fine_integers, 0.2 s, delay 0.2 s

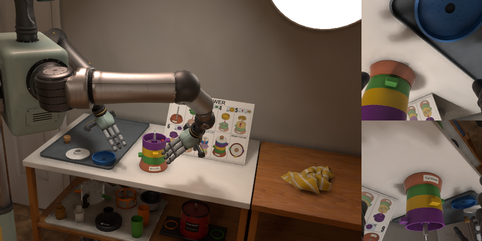R 604 -84 168, -4 54 -84, -100 -7 0, 126, tips 0 -75 145, 23 74 147, 0 74 147, -23 74 147. L 443 225 125, 41 -6 -91, 15 99 0, 122, tips 0 70 145, 23 -103 129, 0 -69 146, -23 -100 132. Base. Camera -217 -1292 937, 51 76 -39, 84 -53 6
60445,-8431,16792,-19674,18324,5788,12610,0,-7535,14507,2303,7370,14671,0,7369,14672,-2303,7368,14672,44280,22487,12545,1998,27071,-468,12187,0,7041,14497,2303,-10256,12911,0,-6916,14639,-2303,-9981,13166,0,0,0

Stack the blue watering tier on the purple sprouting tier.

60399,-8368,16812,-19680,18329,5780,12610,0,-7528,14510,2303,7360,14675,0,7360,14675,-2303,7360,14675,39724,26282,8605,1489,27043,-276,12259,0,7107,14494,2303,-10245,12943,0,-6925,14631,-2303,-10329,12824,21,-8,3
